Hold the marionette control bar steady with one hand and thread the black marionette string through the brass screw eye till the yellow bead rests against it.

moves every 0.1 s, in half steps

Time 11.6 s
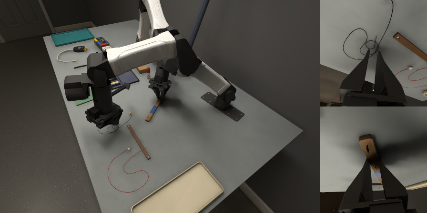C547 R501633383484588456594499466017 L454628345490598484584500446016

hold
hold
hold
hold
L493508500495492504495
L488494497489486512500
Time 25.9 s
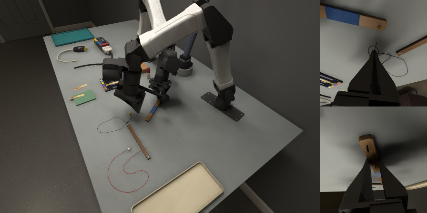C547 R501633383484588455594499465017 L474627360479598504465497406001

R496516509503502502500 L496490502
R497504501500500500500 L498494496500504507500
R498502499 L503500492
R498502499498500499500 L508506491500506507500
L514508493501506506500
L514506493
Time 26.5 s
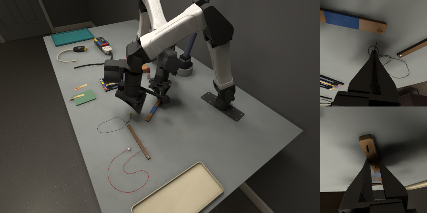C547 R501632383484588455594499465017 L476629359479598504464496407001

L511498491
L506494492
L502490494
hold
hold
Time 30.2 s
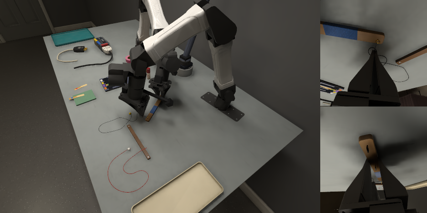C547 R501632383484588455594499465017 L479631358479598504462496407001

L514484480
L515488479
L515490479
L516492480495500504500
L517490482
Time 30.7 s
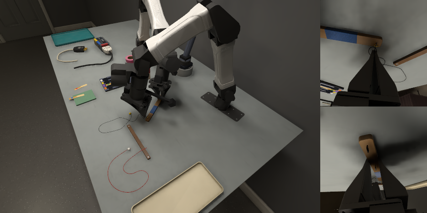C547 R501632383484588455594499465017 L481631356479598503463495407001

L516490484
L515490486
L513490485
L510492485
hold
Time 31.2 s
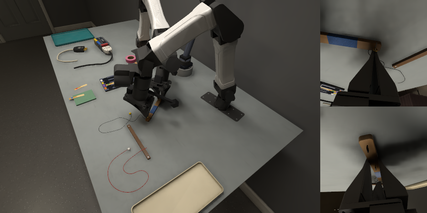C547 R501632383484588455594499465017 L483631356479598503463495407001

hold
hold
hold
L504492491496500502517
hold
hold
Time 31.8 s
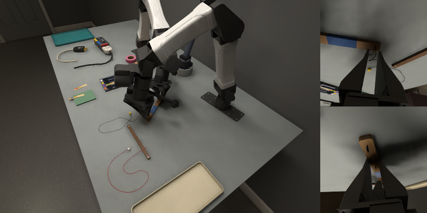C547 R501632383484588455594499465017 L483631355479598503463494407018

hold
hold
L502492489
L502492489497500505500
L506492487
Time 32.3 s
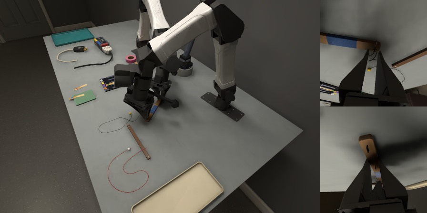C547 R501632383484588455594499465017 L483631355479598502463494407018

L513492485495500504500
L521494480
L525496478
L525498478
L522500481495500504500
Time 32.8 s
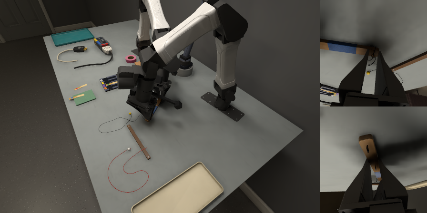C547 R501632383484588455594499465017 L487631354479598502463494407018

L516500484
hold
hold
hold
hold
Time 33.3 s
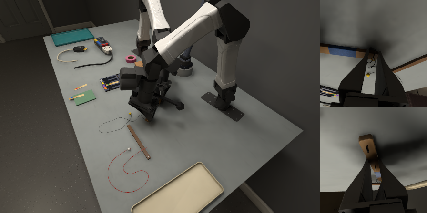C547 R501632383484588455594499465017 L488632354479598502463494407018

hold
hold
hold
hold
hold
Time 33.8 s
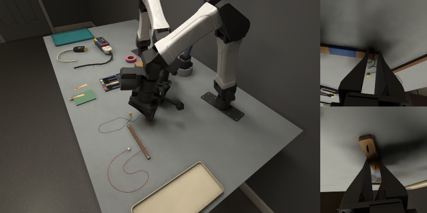C547 R501632383484588455594499465017 L488632354479598502463494407018

hold
hold
L501494488496500502482
hold
hold
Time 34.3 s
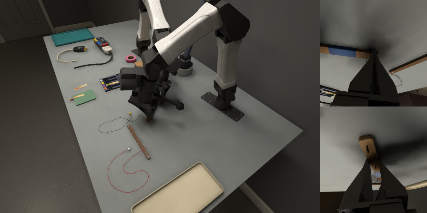C547 R501632383484588455594499465017 L488632353479598502463494407000

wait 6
L503494492499500504500
L505494496502502504500
L507494497
L509494497
L512494496
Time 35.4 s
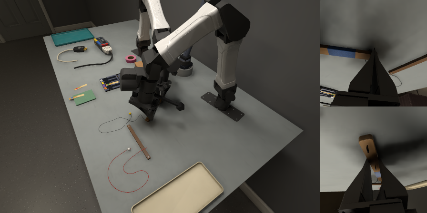C547 R501632383484588455594499465017 L488632353479598502463494407000

L516492494
L523492494503502502500
L533490494503502499500
L541490494
L545488494504504498500
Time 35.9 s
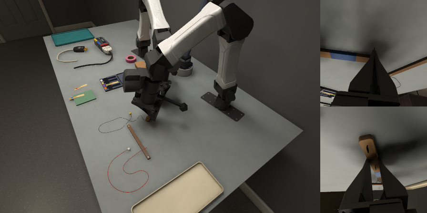C547 R501632383484588455594499465017 L491632352479598502463495407000

L553488493
L558484489
L562480487504504498500
L566476485
L567472483
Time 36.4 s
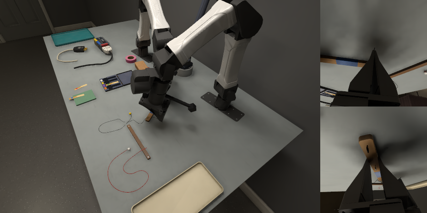C547 R501632383484588455594499465017 L499630350480598503463495407000

L570472482
L567472483503504499500
L565474483
L555480487503502499500
L546484490
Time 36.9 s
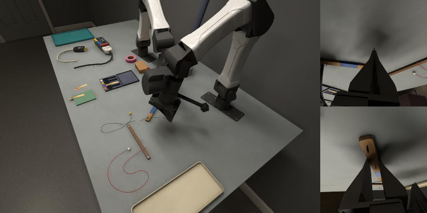C547 R501632383484588455594499465017 L508625346480598502463495407000

hold
L525496502
hold
hold
R500502500
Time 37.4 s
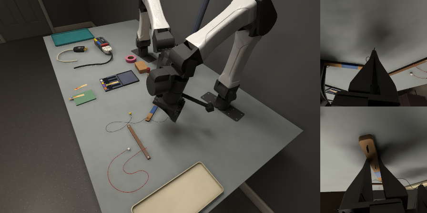C547 R501632383484588455594499465017 L511624345480598503463495407000

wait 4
L526496498499502497500
L540490491496502495500
L563484485492500494500
L584478480490498493500
L602474475489494495500
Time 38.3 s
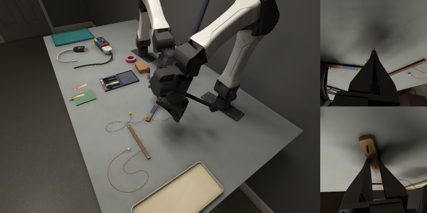C547 R501632383484588455594499465017 L515623343480598501463494407000

L616470472487488494500
L627470470487484494500
L635470469486480493500
L638474468487476491500
L639476467485472490500
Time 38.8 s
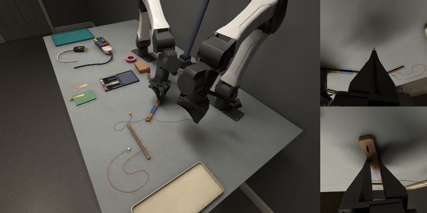C547 R501632383484588455594499465017 L531618338480598492473487405000

L637482465486468488500
L636482464486464488500
L634476460485460490500
L628470454483458489500
L618474452485460490500
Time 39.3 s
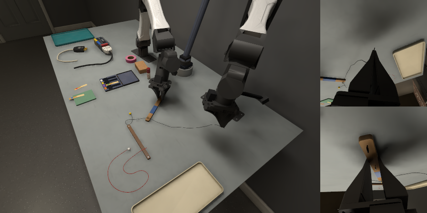C547 R501632383484588455594499465017 L555613329486597478499478403000

L606480451485464490500
L591482455488470489500
L581482456488476489500
L574482456488478489500
L571480456490480490500
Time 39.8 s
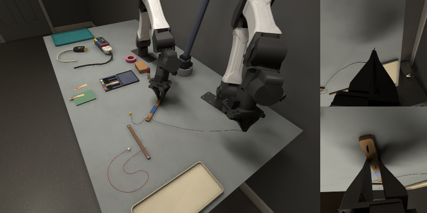C547 R501632383484588455594499465017 L571612325496596473518474405000

L571480459490482490500
L573480460490482490500
L574482463490482490500
L572484465491484489500
L569484467492484490500
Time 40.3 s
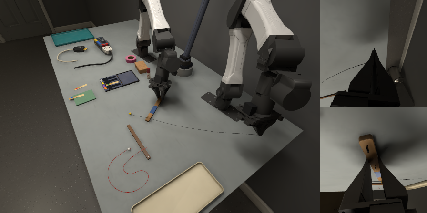C547 R501632383484588455594499465017 L582611321503596471529471409000

L565482469492486490500
L557482469492488490500
L551484472494490491500
L541486475
L532488478496496492500
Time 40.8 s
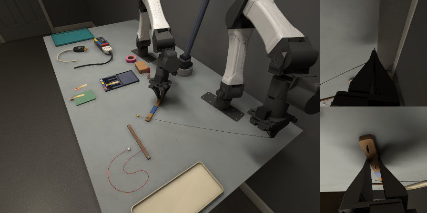C547 R501632383484588455594499465017 L590610319508595470536469412000

L525488481
hold
hold
hold
hold
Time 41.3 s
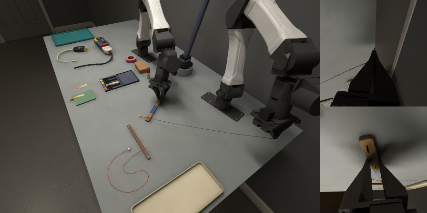C547 R501632383484588455594499465017 L592610318509595470536469412000

hold
hold
hold
hold
hold
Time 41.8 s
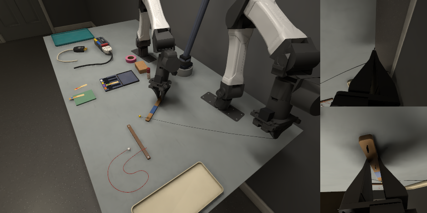C547 R501632383484588455594499465017 L592610318510595470536469412000

hold
hold
hold
hold
hold
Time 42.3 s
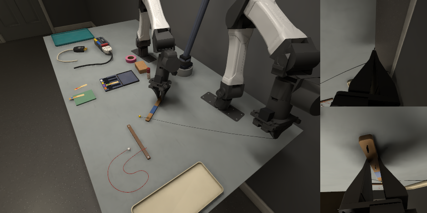C547 R501632383484588455594499465017 L592610318510595470536469412000

hold
hold
hold
hold
hold
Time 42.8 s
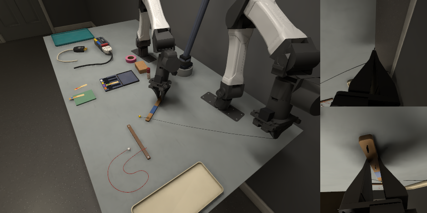C547 R501632383484588455594499465017 L592610318510595470536469412000

hold
hold
hold
hold
hold
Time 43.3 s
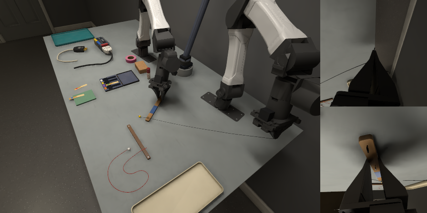C547 R501632383484588455594499465017 L592610318510595470536469412000

hold
hold
hold
hold
hold
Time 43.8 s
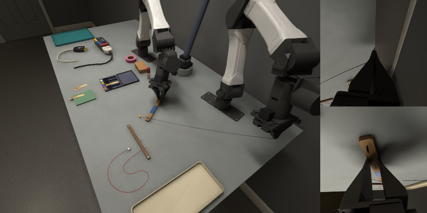C547 R501632383484588455594499465017 L592610318510595470536469412000

hold
hold
hold
hold
hold
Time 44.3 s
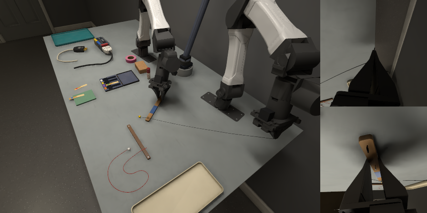C547 R501632383484588455594499465017 L592610318510595470536469412000

hold
hold
hold
hold
hold
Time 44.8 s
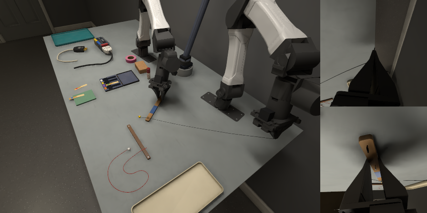C547 R501632383484588455594499465017 L592610318510595470536469412000

hold
hold
hold
hold
hold
